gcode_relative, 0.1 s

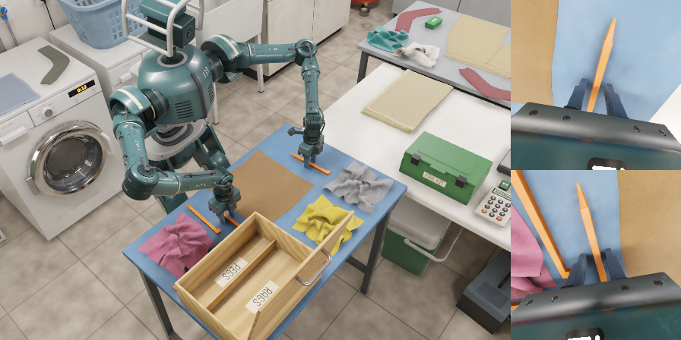R 368 -139 812, 0 1 -100, 8 100 1, 34. L 435 273 815, 0 0 -100, -2 100 0, 34. Base. Camera 1140 -798 2084, -48 51 -72, 75 66 -4

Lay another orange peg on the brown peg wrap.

T2 G91 G1 X0.0 Y0.0 Z-1.2
